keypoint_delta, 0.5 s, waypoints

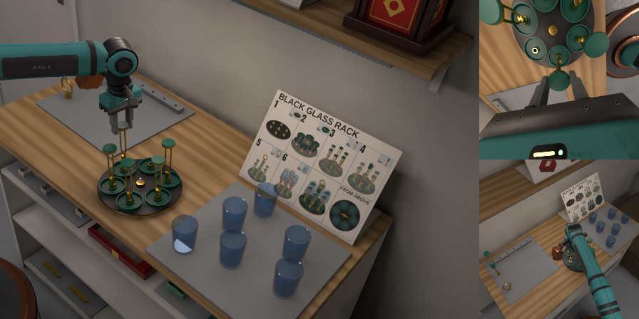R -244 880 1181, 0 100 0, -69 0 -73, 39. Base. Camera 1064, 7 63 77, 99 -11 0

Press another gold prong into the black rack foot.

R499512500493500494506500508 B500500500
